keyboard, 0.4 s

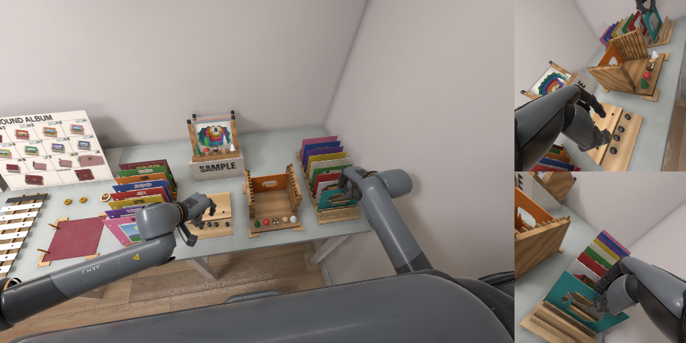R 315 646 377, 1 100 0, -15 0 99, 1, tips 17 37 123, 24 54 125, 6 55 125, -13 40 66. L -170 639 264, 1 100 0, -45 0 -89, 12, tips 17 -26 123, 25 -67 124, 6 -43 74, -13 -40 66. Base. Head -8 55. Camera 777, 0 82 57, 100 0 0

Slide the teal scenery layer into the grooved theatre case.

R> r4 w1 x1 thumb 4 26 -13 index 0 -11 -5 middle 0 -11 -7 ring 0 0 -3
